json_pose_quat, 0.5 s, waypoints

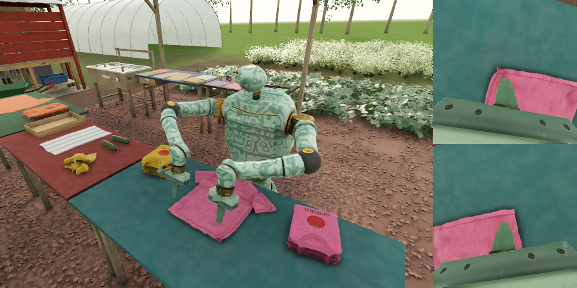R 598 -127 94, 25 -1 -97, 0 -100 1, 0. L 602 123 96, 26 -2 -96, -1 -100 1, 0. Base. Camera 1122 503 786, -70 -53 -48, -59 81 -2
{"right": {"position": [0.598, -0.127, 0.094], "rotation": [0.004, 0.992, 0.000, 0.126], "gripper": 0.000}, "left": {"position": [0.602, 0.123, 0.096], "rotation": [0.008, 0.991, -0.003, 0.132], "gripper": 0.000}, "base": [0.000, 0.000, 0.000]}

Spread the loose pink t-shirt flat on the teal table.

{"right": {"position": [0.605, -0.135, 0.018], "rotation": [0.002, 0.992, 0.000, 0.129]}, "left": {"position": [0.610, 0.126, 0.018], "rotation": [0.007, 0.991, 0.001, 0.132]}}
